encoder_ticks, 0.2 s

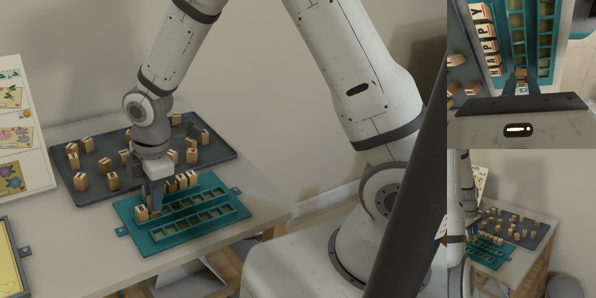R joints -39 31 123 0 26 124, 398 276 57, 0 0 -100, -100 -9 0, 23. Torso joints 482. Base. Camera -284 480 670, 73 -38 -57, -43 -90 5
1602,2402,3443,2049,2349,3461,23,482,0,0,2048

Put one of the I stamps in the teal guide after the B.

1602,2407,3443,2049,2344,3461,14,482,0,0,2048
